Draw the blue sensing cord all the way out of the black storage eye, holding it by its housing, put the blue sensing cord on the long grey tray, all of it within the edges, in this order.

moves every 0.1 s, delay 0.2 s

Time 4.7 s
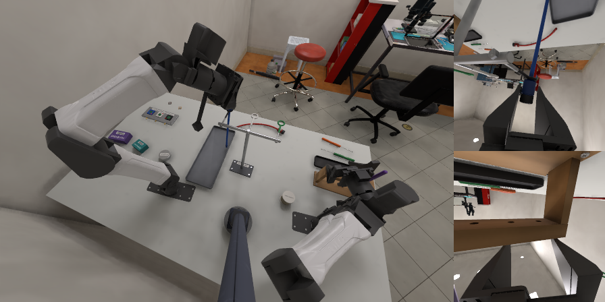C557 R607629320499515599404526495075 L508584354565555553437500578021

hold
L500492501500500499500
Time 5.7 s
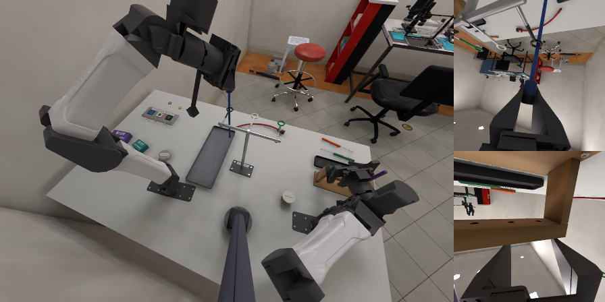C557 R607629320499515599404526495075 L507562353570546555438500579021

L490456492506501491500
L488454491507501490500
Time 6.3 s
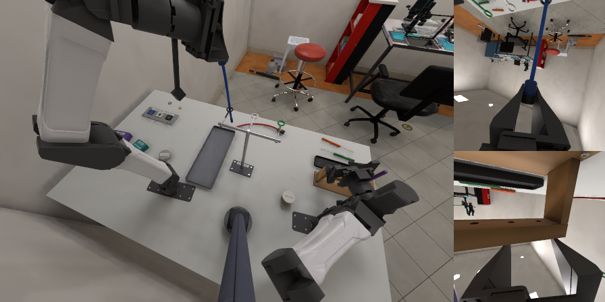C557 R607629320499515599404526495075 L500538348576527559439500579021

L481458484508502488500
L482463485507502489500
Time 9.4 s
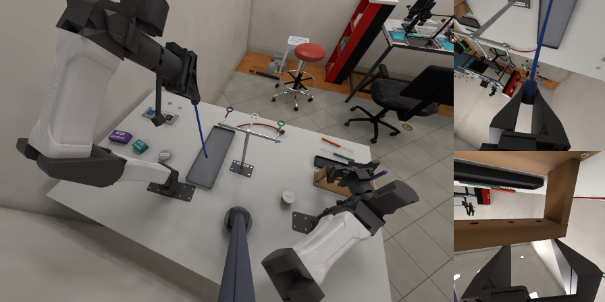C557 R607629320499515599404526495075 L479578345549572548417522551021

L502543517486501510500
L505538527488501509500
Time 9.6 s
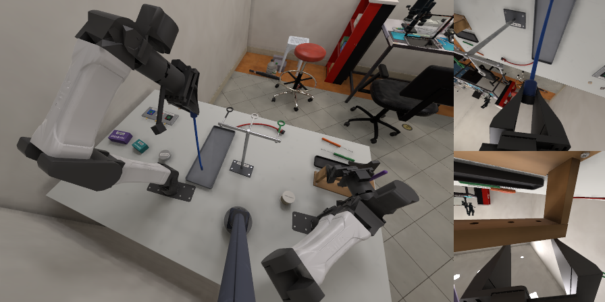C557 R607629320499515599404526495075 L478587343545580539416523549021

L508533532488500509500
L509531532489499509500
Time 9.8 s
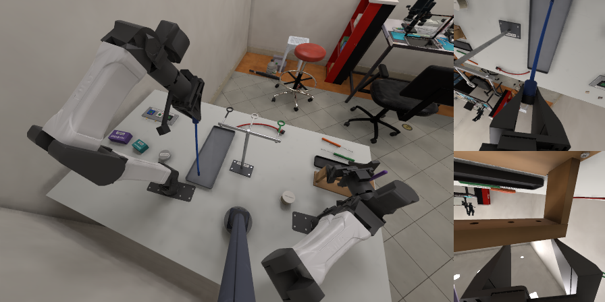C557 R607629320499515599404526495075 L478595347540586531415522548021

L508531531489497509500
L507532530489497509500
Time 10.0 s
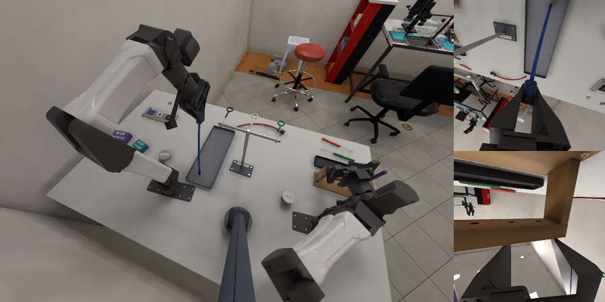C557 R607629320499515599404526495075 L481601353536590524414522547021

L508535528489496510500
L510538525489496511500
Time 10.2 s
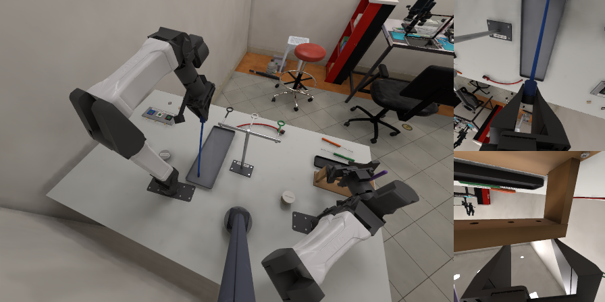C557 R607629320499515599404526495075 L482607358532593517413521544021

L511540520489497511500
L514541517489498511500
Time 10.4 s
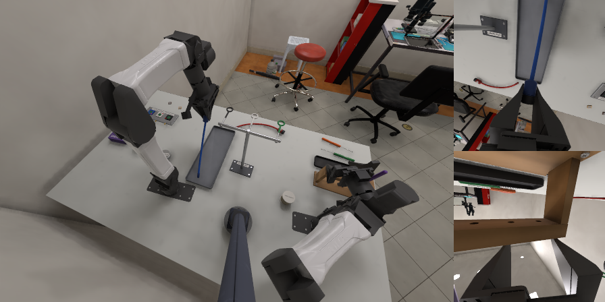C557 R607629320499515599404526495075 L484614363525596511411519541021

L515542512489499511500
L515542510490500512500
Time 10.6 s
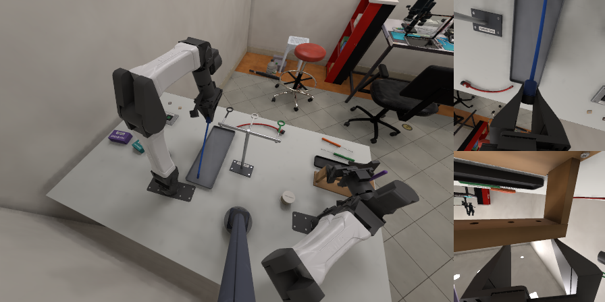C557 R607629320499515599404526495075 L486622367519598505409515538021

L514543506490500512500
L513542504490500512500
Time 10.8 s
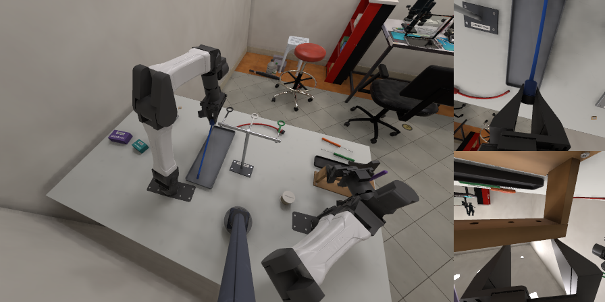C557 R607629320499515599404526495075 L489630370512599498408512536021

L509536501491499511500
L507528500493499509500
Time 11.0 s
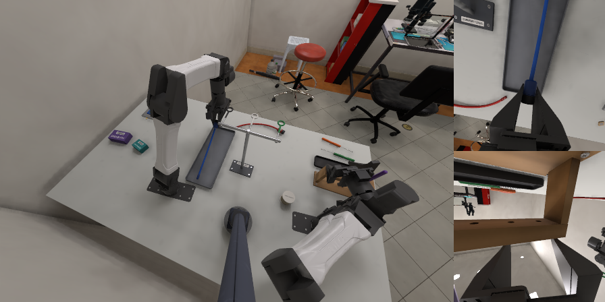C557 R607629320499515599404526495075 L492638371505600492407507536021

L503516499496500506500
L501507499
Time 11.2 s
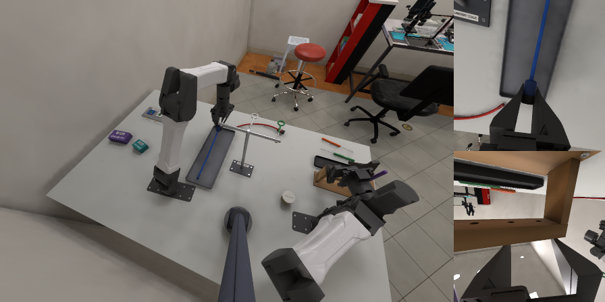C557 R607629320499515599404526495075 L494645372498599487406503535021

hold
hold
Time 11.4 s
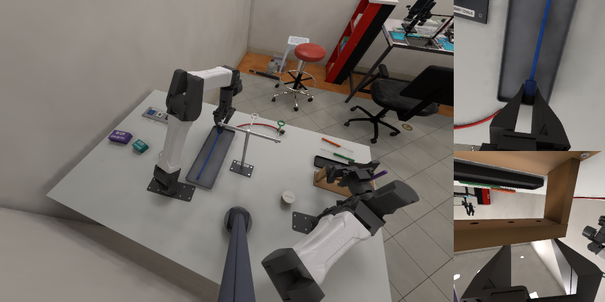C557 R607629320499515599404526495075 L495648372496599485406501535021

L500506501498500501500
L500512503497500502500
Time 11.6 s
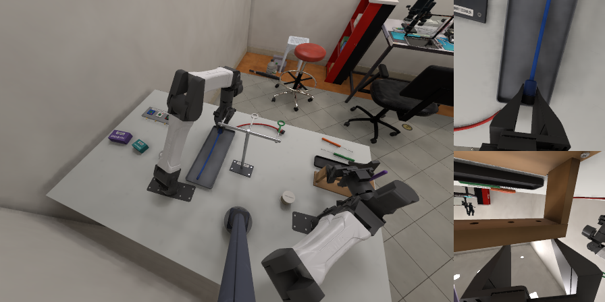C557 R607629320499515599404526495075 L495648372496599485407501535021

L501518503496500502500
L501519503496500502500
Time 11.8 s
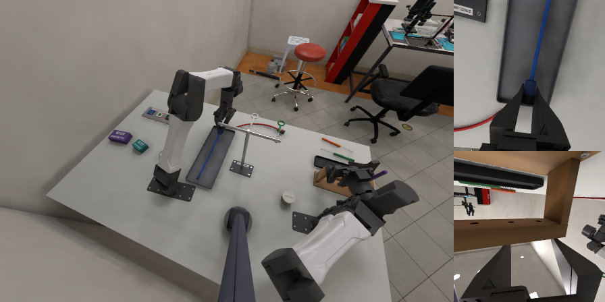C557 R607629320499515599404526495075 L495650373495599484406501535021

L501517503496500502500
L501514503497500502500
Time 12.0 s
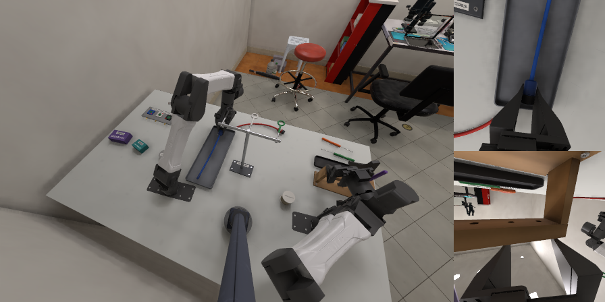C557 R607629320499515599404526495075 L495654373494598481406501535021

L500509502498500501500
hold
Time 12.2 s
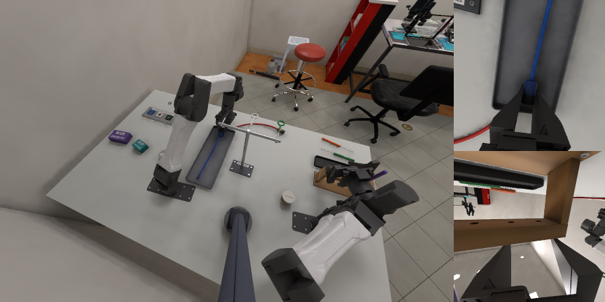C557 R607629320499515599404526495075 L495657373492598479406500535021

L500502501499500500500
hold
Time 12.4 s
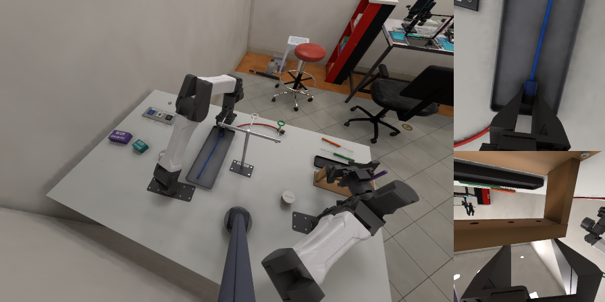C557 R607629320499515599404526495075 L495657374492597479406500535021

hold
L500502501500500500535
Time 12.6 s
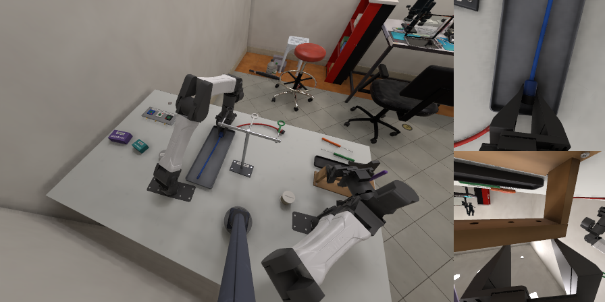C557 R607629320499515599404526495075 L495657374492597478406500535021

hold
hold
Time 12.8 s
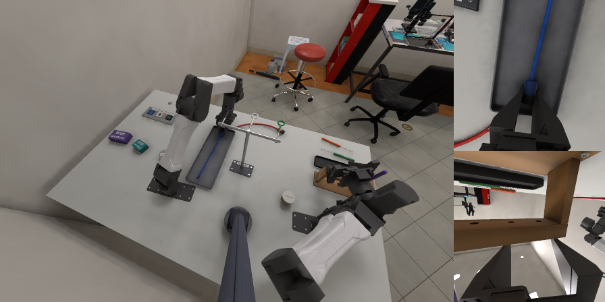C557 R607629320499515599404526495075 L495657373492597478406500535030

L499502501
hold
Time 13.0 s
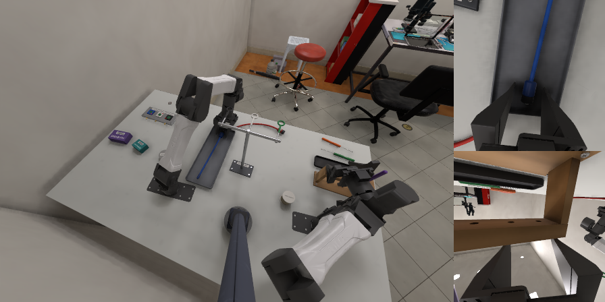C557 R607629320499515599404526495075 L495657374492597478406500535056

hold
L500500501
L499492501501500499500
L498480502503500497500
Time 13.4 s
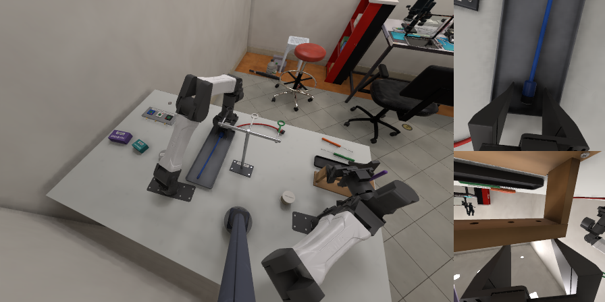C557 R607629320499515599404526495075 L495657374492597478406500535056

L496466506507500494500
L493455509511500491500
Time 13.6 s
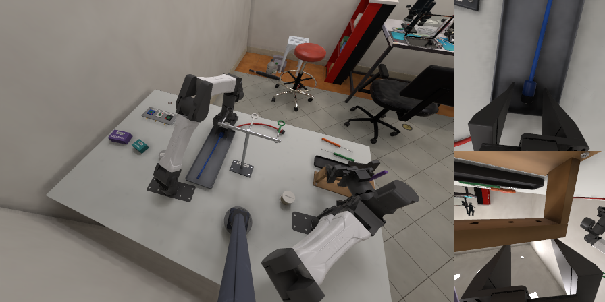C557 R607629320499515599404526495075 L495656374492597479406500535056

L489453511514500489500
L485459512515500488500
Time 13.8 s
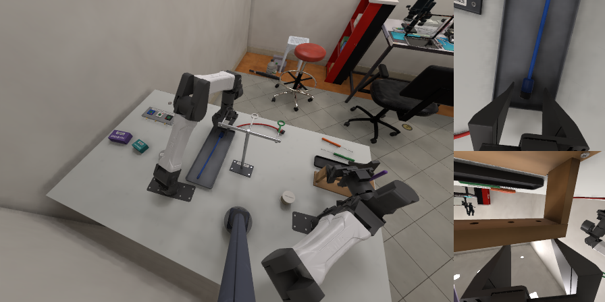C557 R607629320499515599404526495075 L494649375496599484406502535056

L485470512513501489500
L488481510510501492500
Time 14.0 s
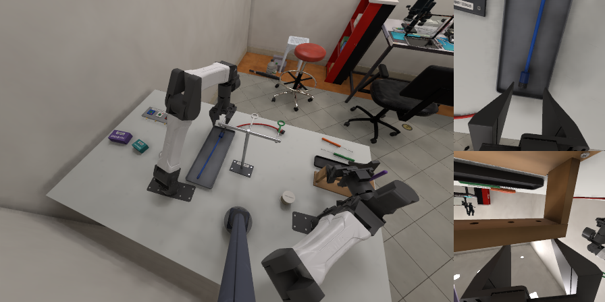C557 R607629320499515599404526495075 L492640378503600493407506535056

L493490506506500495500
hold
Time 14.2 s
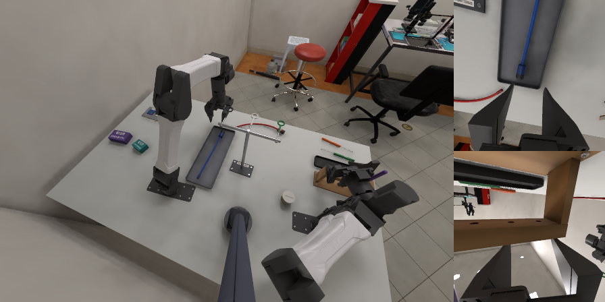C557 R607629320499515599404526495075 L489635380510599502407509536056

hold
hold
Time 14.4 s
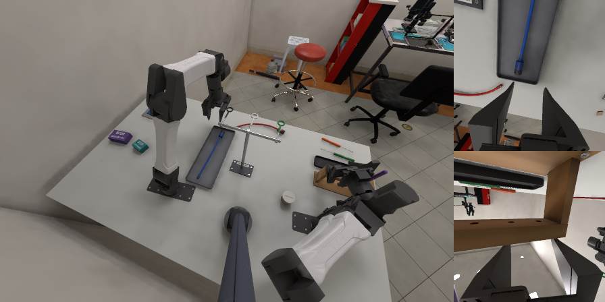C557 R607629320499515599404526495075 L488634381512599505407510536056

hold
hold
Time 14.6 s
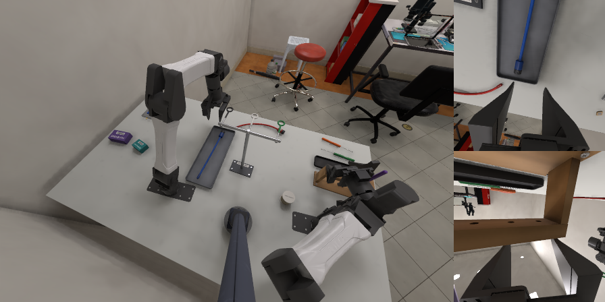C557 R607629320499515599404526495075 L487634381512599505407510536056

hold
hold
